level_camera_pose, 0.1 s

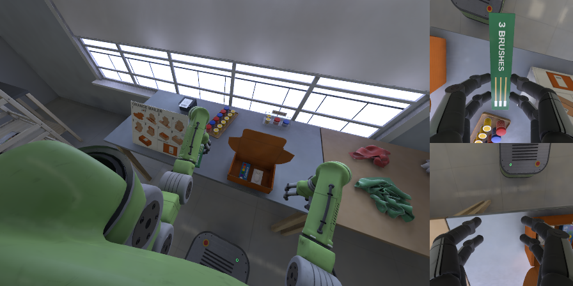R 376 669 205, 0 100 0, -91 0 42, 69, tips 18 -42 147, 18 42 146, -18 42 147, -18 -42 146. L -82 668 481, -5 100 1, -99 -5 16, 29, tips 19 21 146, 18 -24 146, -18 -24 146, -18 21 146. Base. Camera 1603, 0 79 62, 100 0 0
R594667301500600500409500542069t500500500i500500500m500500500r500500500 L479667370495600501401495516029t500500500i500500500m500500500r500500500 B500500500

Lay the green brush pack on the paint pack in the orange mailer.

R595668301500600500409499542069 L480667370494600501401494516015t500489497i500516495m500516495r500485495 B494474535
